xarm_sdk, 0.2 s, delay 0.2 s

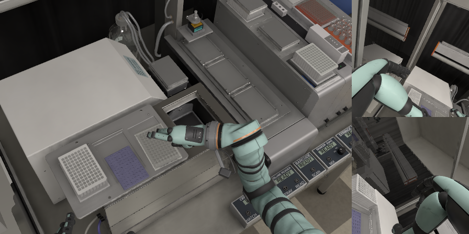R 491 -102 506, 59 32 -74, 37 71 60, 40, tips 13 3 98, 13 75 98, 5 37 62. L 309 128 711, 56 -72 -42, -76 -65 10, 81, tips 13 10 103, 18 -89 104, 3 -89 105. Camera 105 158 1295, 44 -34 -83, -55 -83 5
right.set_servo_cartesian([491.2, -101.8, 506.0, 141.0, 17.4, 139.2])
right.set_gripper_position(426)
right.move_thumb(13.1, 3.1, 97.7)
right.move_index(12.7, 75.5, 98.0)
right.move_middle(5.0, 36.7, 62.1)
left.set_servo_cartesian([309.2, 128.4, 711.1, 166.6, -64.5, -37.4])
left.set_gripper_position(850)
left.move_thumb(12.7, 10.2, 103.3)
left.move_index(17.8, -89.0, 104.3)
left.move_middle(3.4, -89.4, 105.3)

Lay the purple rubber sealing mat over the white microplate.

right.set_servo_cartesian([492.9, -56.8, 424.1, 163.7, 32.8, 162.8])
right.set_gripper_position(428)
right.move_thumb(13.0, 2.9, 97.7)
right.move_index(12.8, 75.7, 97.9)
right.move_middle(5.0, 36.8, 62.2)
left.set_servo_cartesian([309.1, 128.6, 711.1, 166.6, -64.5, -37.4])
